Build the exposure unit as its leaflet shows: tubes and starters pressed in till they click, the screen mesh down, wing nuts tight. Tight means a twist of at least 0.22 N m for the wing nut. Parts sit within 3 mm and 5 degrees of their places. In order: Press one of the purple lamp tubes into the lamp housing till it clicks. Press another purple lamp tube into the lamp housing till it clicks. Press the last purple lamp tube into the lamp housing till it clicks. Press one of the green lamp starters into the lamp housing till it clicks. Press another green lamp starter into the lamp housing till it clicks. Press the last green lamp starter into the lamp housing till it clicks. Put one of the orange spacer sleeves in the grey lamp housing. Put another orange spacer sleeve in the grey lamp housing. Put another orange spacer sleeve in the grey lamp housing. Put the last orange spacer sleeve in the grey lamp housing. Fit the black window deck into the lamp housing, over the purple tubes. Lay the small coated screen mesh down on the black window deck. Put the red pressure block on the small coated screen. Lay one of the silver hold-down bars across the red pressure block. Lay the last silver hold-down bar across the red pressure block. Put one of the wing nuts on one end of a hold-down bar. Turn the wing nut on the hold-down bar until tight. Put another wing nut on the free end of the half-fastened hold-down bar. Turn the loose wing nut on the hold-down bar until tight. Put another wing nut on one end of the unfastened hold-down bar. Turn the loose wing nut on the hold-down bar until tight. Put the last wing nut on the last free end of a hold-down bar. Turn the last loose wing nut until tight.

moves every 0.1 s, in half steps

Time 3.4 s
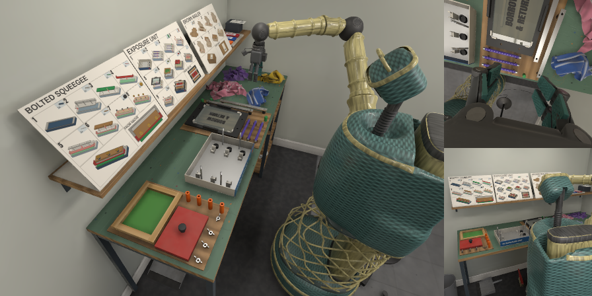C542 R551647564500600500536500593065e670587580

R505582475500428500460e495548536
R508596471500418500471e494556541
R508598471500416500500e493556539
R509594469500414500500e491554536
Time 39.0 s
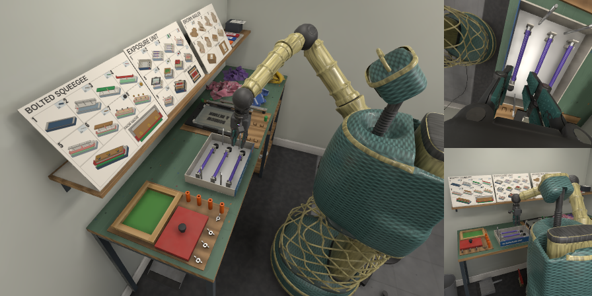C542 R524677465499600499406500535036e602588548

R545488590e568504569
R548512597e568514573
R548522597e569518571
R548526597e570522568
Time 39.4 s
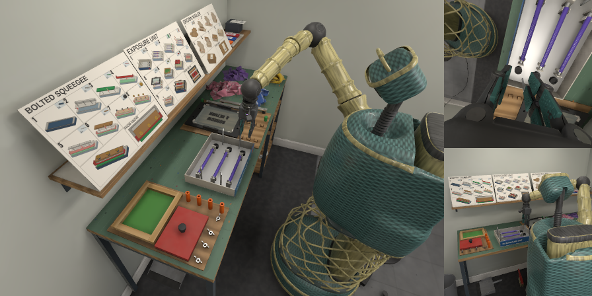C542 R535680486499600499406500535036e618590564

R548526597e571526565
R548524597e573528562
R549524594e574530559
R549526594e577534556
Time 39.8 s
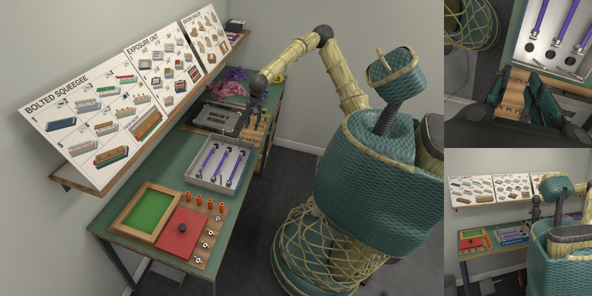C542 R546686507499600499406500535036e635597579

R547526595e580536552
R548526597502502499500e580538549
R548524597e583540546
R547524595e583544541
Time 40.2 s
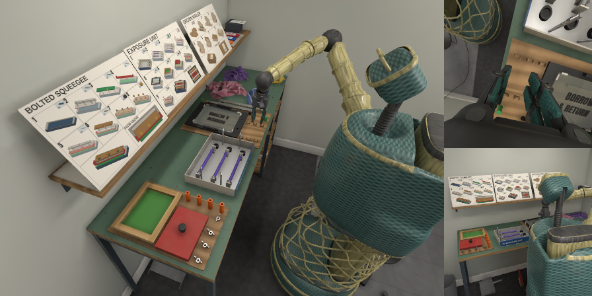C542 R555691526499600499407500536036e653605590

R547526595e583548537
R548524597e584548534
R548524597e584550530
R547524595e581552524
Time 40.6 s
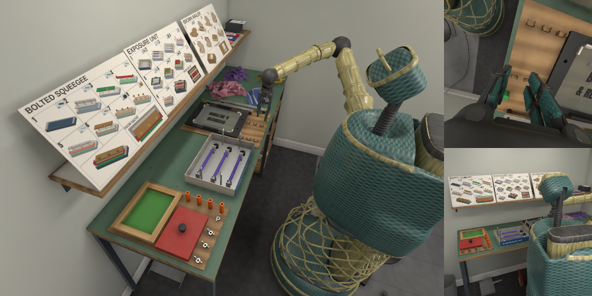C542 R567697550499600499407500536036e673617598

R546526593e577554520
R544524588e572550515
R537524575e559544511
R523526551e535532507
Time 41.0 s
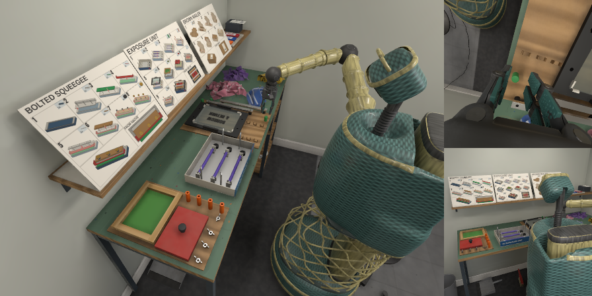C542 R576702568499600499407500536036e690628602

R512528530504500498500e516520505
R506524513
R502518504
R500512500
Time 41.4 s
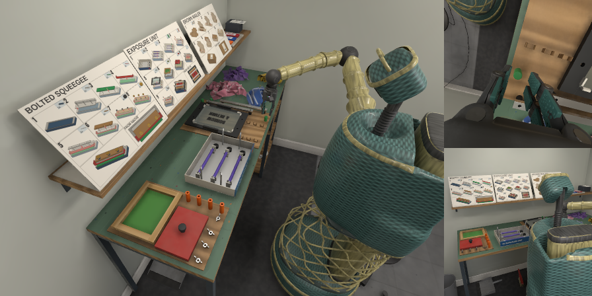C542 R578708571500600500407500536036e692632603

R500508500
R500504500
R500502500
hold
R499500498
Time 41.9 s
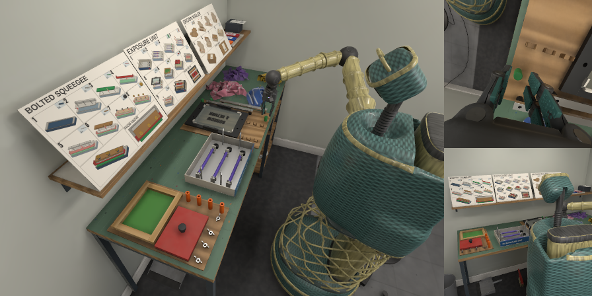C542 R578709571500600500407500536036e692632603

hold
hold
R500514500
R500530500
R500534500
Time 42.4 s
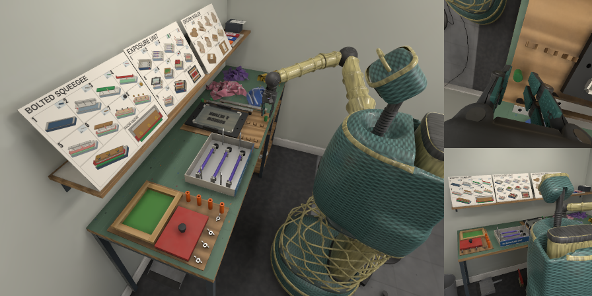C542 R578712571500600500407500536036e691633603

R500528500
R502520499
R501514497
R499508498
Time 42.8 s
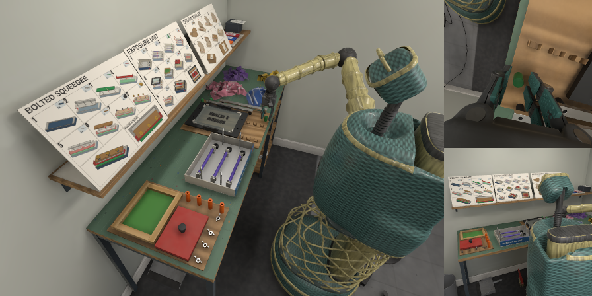C542 R578717571500600500407500536036e690634604

R500506500
hold
hold
R499500498500500500464
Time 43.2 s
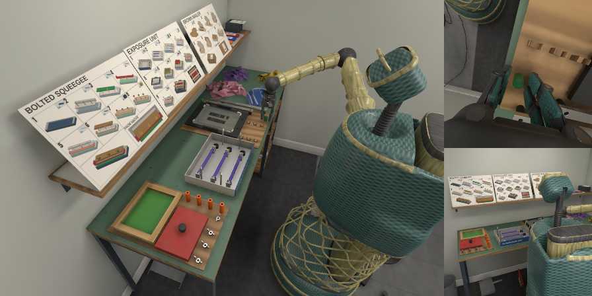C542 R578718571500600500407500536036e690634604

hold
hold
hold
hold
hold
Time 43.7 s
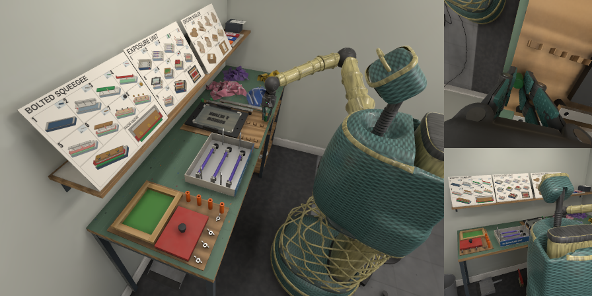C542 R578718571500600500407500536017e690634604

R496482497
R492466493e496492497
R470460475e467476496
R444462454e431456492
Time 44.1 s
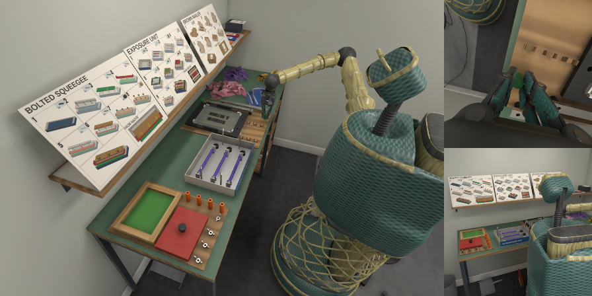C542 R576713570500600500407500536017e687631603

R428462440e410444485
R422462434e404446478
R421462435e403450475
R418462434e405454471
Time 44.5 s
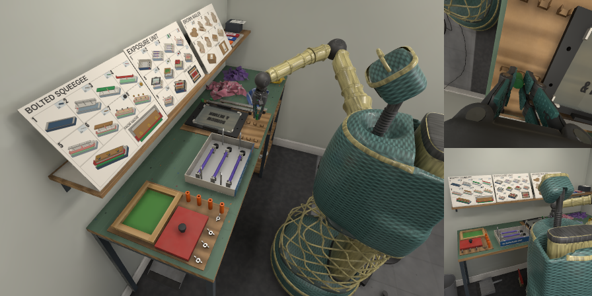C542 R558704555501600501407501536017e666619599

R418462434e408458468
R420462433e412462466
R421462435e412466463
R421464435e412470459
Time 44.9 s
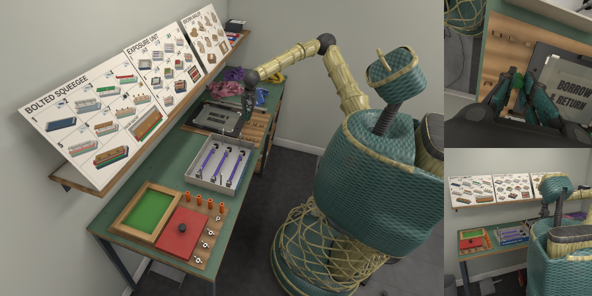C542 R540695541501600500407500536017e645610591

R421464435e415472455
R421462435e419474453
R421462435e420478451
R421464435e422482447
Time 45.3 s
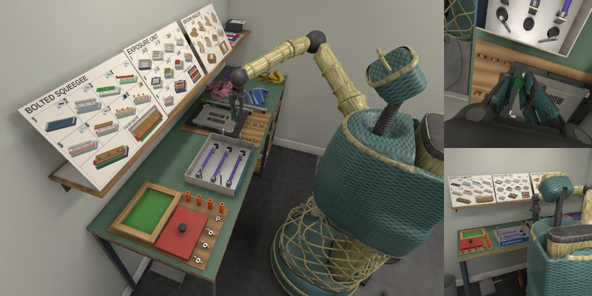C542 R522687526501600500407501536017e626604580

R421464435e423484444
R420466433e424486442
R420482433e421496441
R424508437
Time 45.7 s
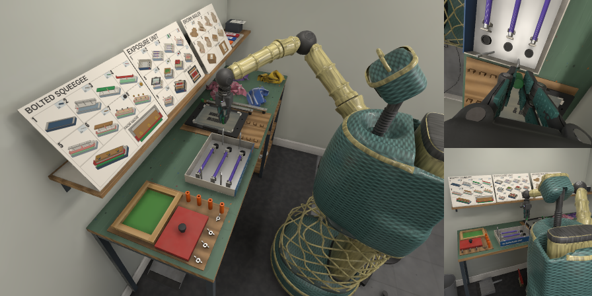C542 R505680511501600500407501536017e608602567

R445552456
R470586475e454536487
R489598492e470544506
R498590501498498501500
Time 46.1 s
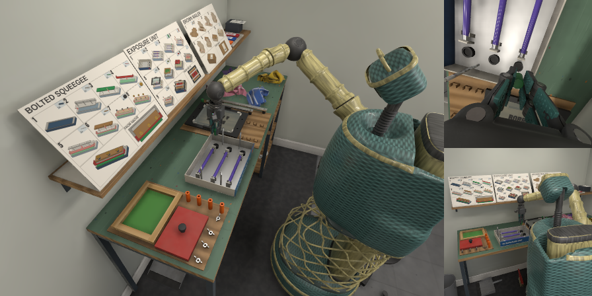C542 R496693505501600500407501536017e596608562

R502568499
R502546499
R502528499
R503520501
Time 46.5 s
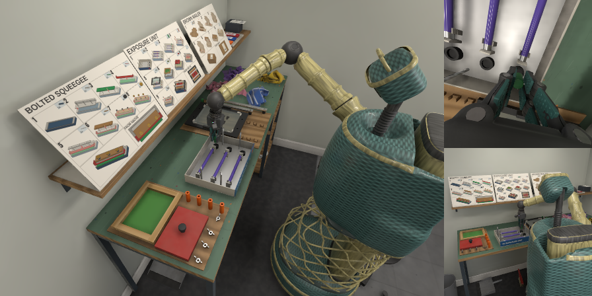C542 R496708505501600500406501535017e594612562

R501514502
R500508500
R500504500e500508504
R500502500
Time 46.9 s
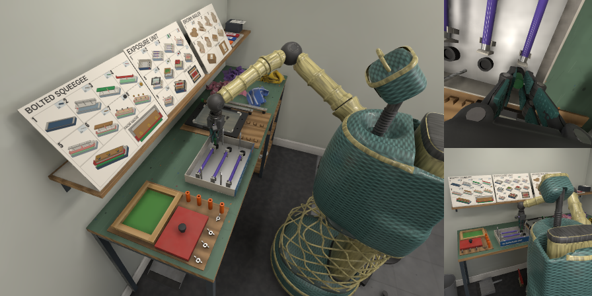C542 R496710505501600500406501535017e593614563

hold
hold
hold
R500510500
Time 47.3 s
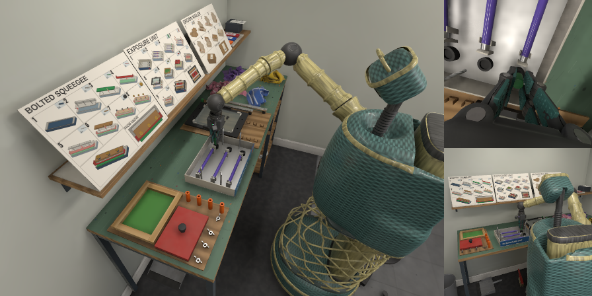C542 R496710505501600500406501535017e593614563

R500518500
R500518500
R500514500
R502514499
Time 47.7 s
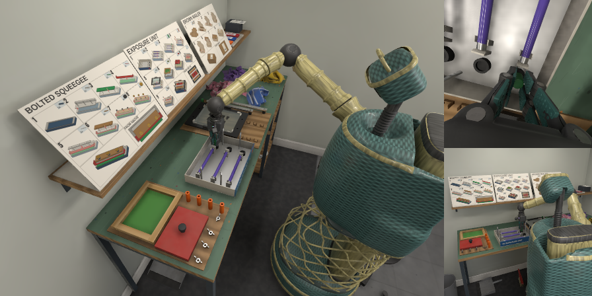C542 R496714505501600500406501535017e592615563

R502516499
R500516500
R500520500
R500522500500500500500
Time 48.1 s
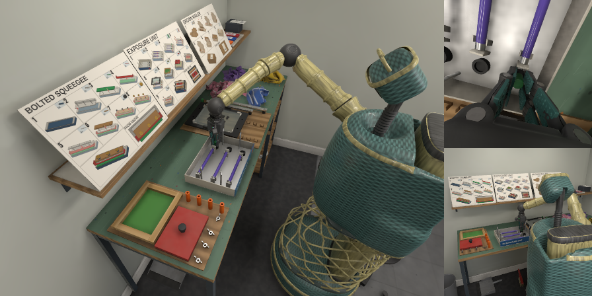C542 R496715505500600500406500535017e592616563

hold
hold
R500514500
R500508500e500506504
R502502499e500506504
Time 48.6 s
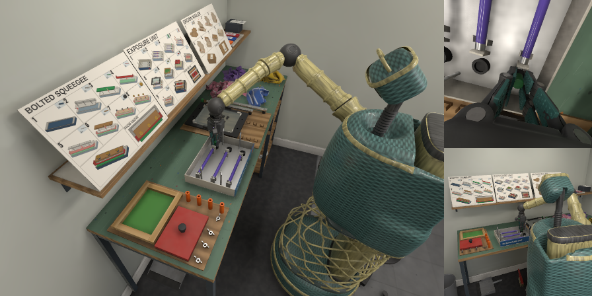C542 R496715505500600500406500535017e592616563

R502496499
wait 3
R501500497500500500511
hold
hold
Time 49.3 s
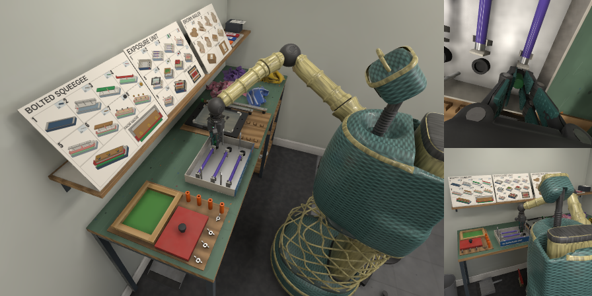C542 R496715505500600500406500535017e592616563

hold
hold
R500500500
R500496500
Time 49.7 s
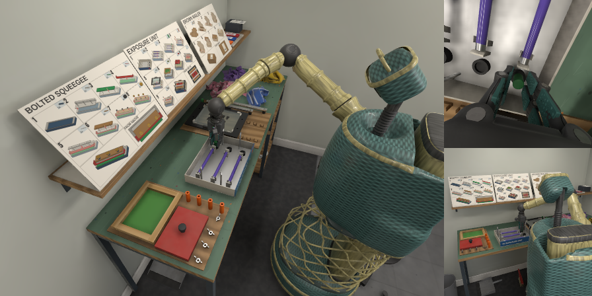C542 R496715505500600500406500535028e592616563

R500476500
R500452500
R500424500e517470498
R500404500e521466498
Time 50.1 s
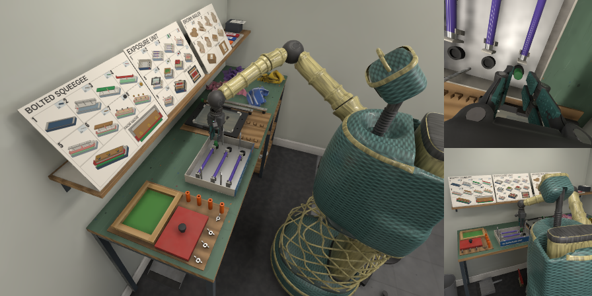C542 R496702505500600500406500535028e595611563

R500394504e527460496
R502398513498502501500e532466502
R511426544489504505500
R517460579483506511500
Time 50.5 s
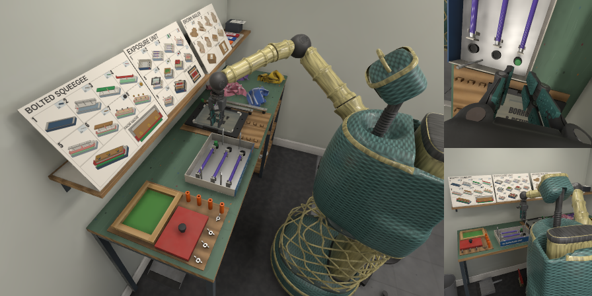C542 R498683511496600495407499537028e603605566

R522492598479506512500e580534585
R523512600478508513500e582552589
R523520600478508513500e583558582
R524520602479506515500e584560574
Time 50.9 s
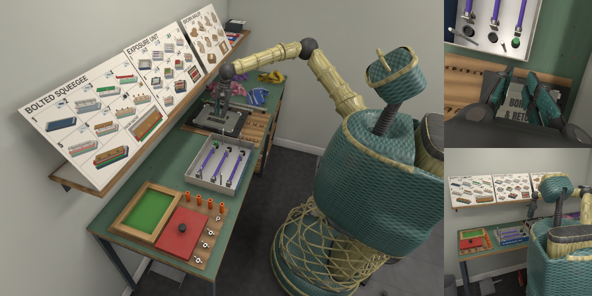C542 R503685534485597479410495543028e621615584

R524518602479506515500e583562568
R523520600476508514500
R521520601475508512500
R523520600477506512500
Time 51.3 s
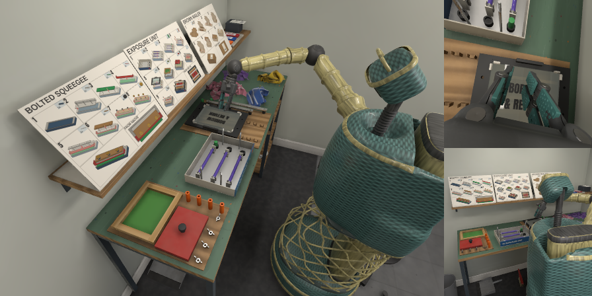C542 R508689557474589463413494549028e639628597

R523518600478506513500e566566539
R523518600478506513500e562568534
R521520601477506512500e554562527
R517520601477506512500e542560522
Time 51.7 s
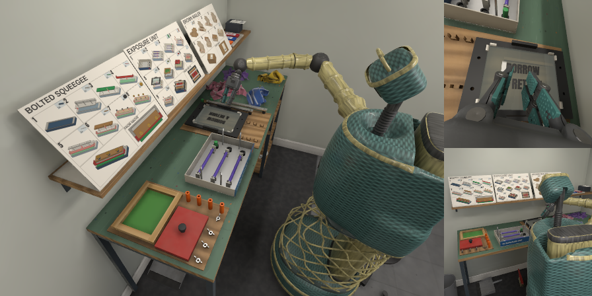C542 R513694579463578449416495553028e653642604

R510520600477506512500
R502522602476506510500
R485524599478506509500
R469524594482504509500
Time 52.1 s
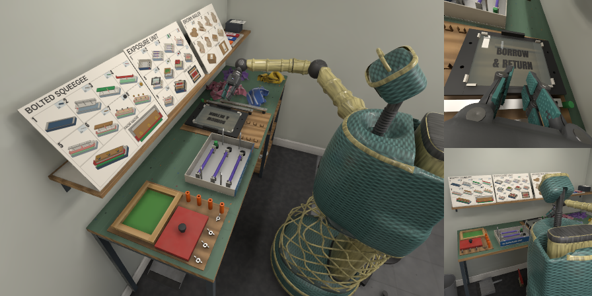C542 R512698602456565438418498557028e654653607

R449524586486504507500
R435524577489504505500e411542482
R427522561493502504500
R428520545495502503500
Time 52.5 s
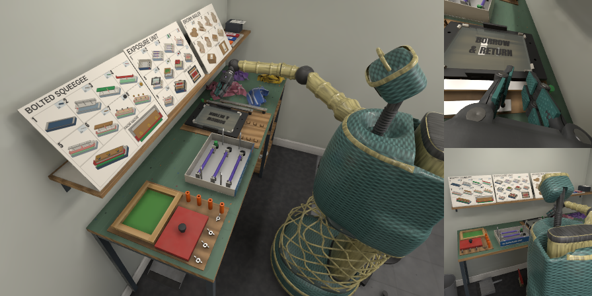C542 R498704619452558434419500558028e635662603

R440512528
R456506515
R470502508
R478502504
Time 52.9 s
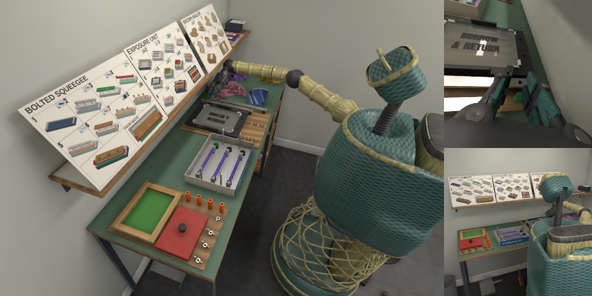C542 R491705623452557433419500559028e620665597

R485502501
R491500500
R494498501
hold
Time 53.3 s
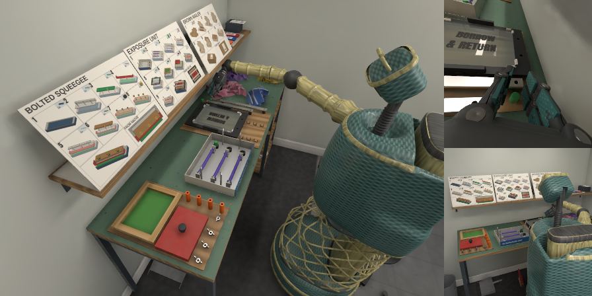C542 R488706624452557434419500559028e616666595

hold
R499498498
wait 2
R501498502500508500500
R500498504502516499500
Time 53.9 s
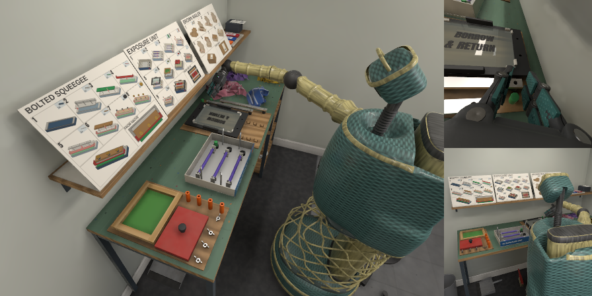C542 R488706624450557435421500561028e617666595

R501496506502522499500
R500496504500526500500
R500498504500522500500
R500496504501516502500
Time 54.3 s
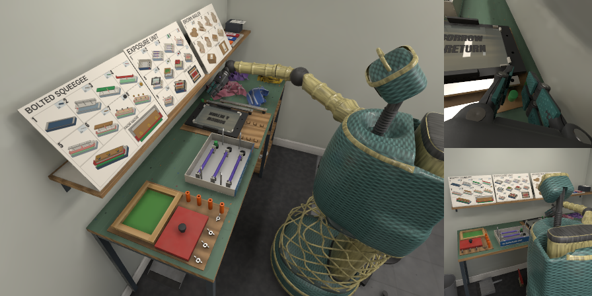C542 R488705625440558445432500573028e627663600

R499498503499510503500
R501498502498506501500
R500500500500504500500
R500498500500504500500
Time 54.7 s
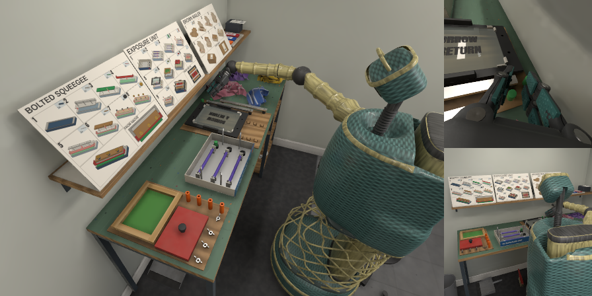C542 R487705626437557448436500577028e630662601

hold
hold
R499500498
hold
hold
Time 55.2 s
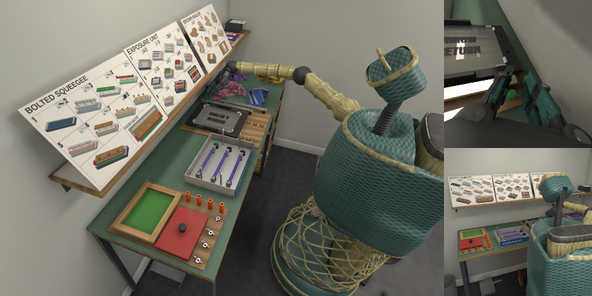C542 R487705626436557448437500578028e631662601

R501514497
R502528499e501522502
R500534500
R500528500
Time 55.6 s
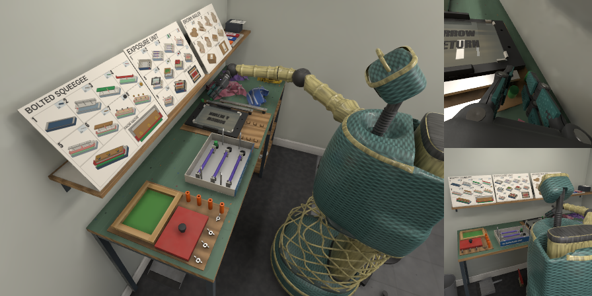C542 R488711626436557448437500578028e631666602

R501518497
R501512497
R499508498
R499506498
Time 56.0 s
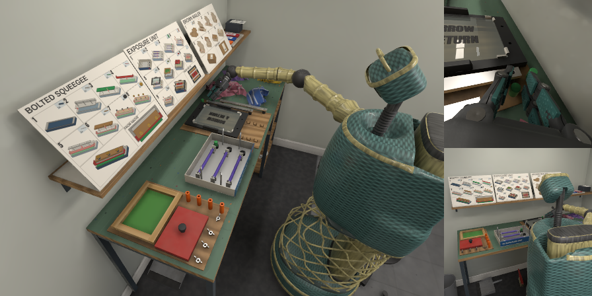C542 R488714626436557448437500578028e631667602

R499502498
R500500500500500500472
hold
R499500498
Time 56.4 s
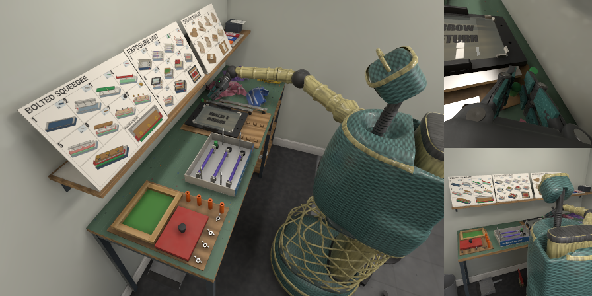C542 R488714626436557448437500578020e631667601

hold
hold
hold
R501482497
R501464497
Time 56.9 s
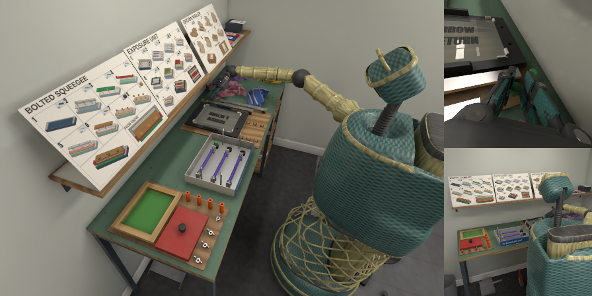C542 R488712626436557448437500578020e631667601

R502452490
R505452478502498499500
R510454453502494499500
R516460425502490499500
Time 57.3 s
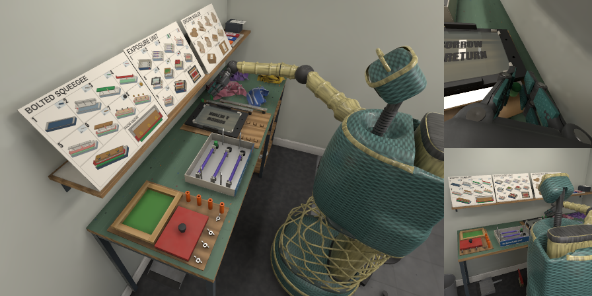C542 R489702618438558447435500576020e635660603

R519466408501488497500
R522470400501488497500e536480509
R522472395501486497500
R523472395500486500500
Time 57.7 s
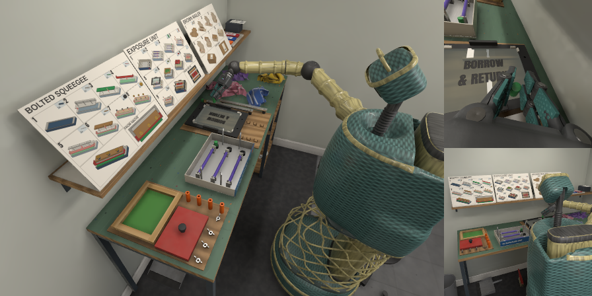C542 R494696596444560443429500570020e643655604

R523472395500486500500
R524472396499486498500
R522474395499486498500
R522474395499486498500e509488500
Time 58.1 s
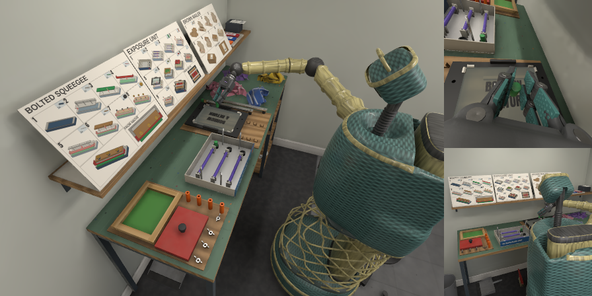C542 R499690573450560438422500563020e647650605

R522474395499486498500
R522472395500486500500
R522472395498486501500
R523474395497488499500
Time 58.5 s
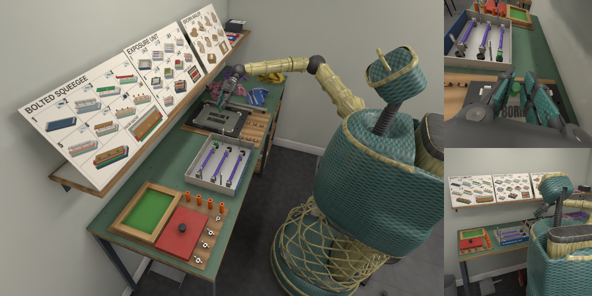C542 R504685550456560433416500555020e648646604

R522474395497488499500
R522474395498486501500e486486494
R522474395498486501500e483488493
R523474397498486501500e483488493
